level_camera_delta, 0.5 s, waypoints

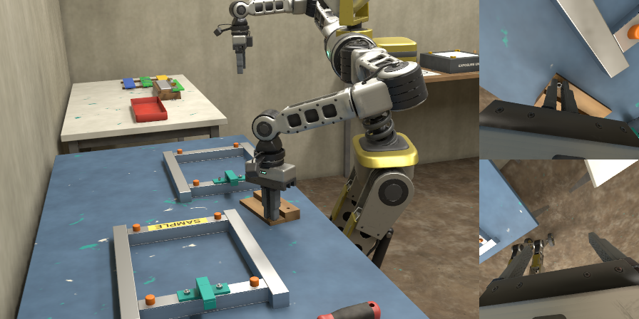R -7 305 2051, 0 100 0, 9 0 100, 110. L 49 510 1170, 0 100 0, -75 0 66, 9. Base. Camera 533, -1 31 95, 100 5 0

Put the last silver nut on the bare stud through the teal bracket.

R501501499 L490450510500480500491 B500500500
